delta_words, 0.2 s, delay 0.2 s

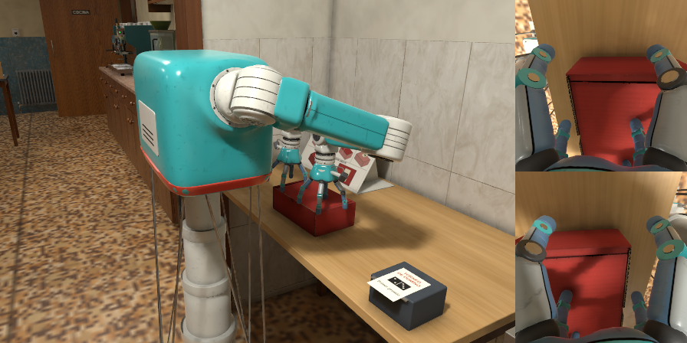R 192 508 1135, -3 100 -7, -96 -1 29, 123, tips 0 -68 124, 68 0 123, 0 68 123, -66 0 124. L 98 507 1313, -8 100 1, 29 2 96, 123, tips 0 68 123, 69 0 123, 0 -68 123, -66 0 124. Base. Camera 607, 0 34 94, 100 1 0

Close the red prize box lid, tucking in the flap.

R right 13 down 1 away 6 tipaway 0 close 1t500500500i500500500m500500500r501500501 L right 13 down 1 away 6 tipaway 0 open 1t500501500i500500500m500500500r499500500 B488500500
